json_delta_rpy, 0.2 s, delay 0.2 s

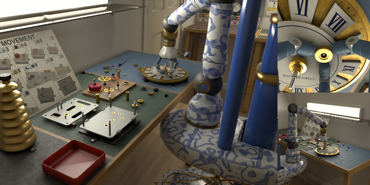R 302 -167 817, 0 -1 -100, 35 94 -1, 28, tips 0 -22 132, 21 9 132, -17 12 132. Base. Camera -139 982 1269, 42 -81 -41, -88 -47 2

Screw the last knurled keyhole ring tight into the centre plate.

{"arm": {"position": {"x": 7.3, "y": 4.8, "z": 13.4}, "rotation": {"roll": 0.0, "pitch": -0.5, "yaw": -4.4}, "grip": 0.21, "thumb": {"thumb_x": 0.0, "thumb_y": -1.2, "thumb_z": -0.1}, "index": {"index_x": 0.0, "index_y": 1.2, "index_z": 0.0}, "middle": {"middle_x": 0.0, "middle_y": -1.0, "middle_z": 0.0}}}
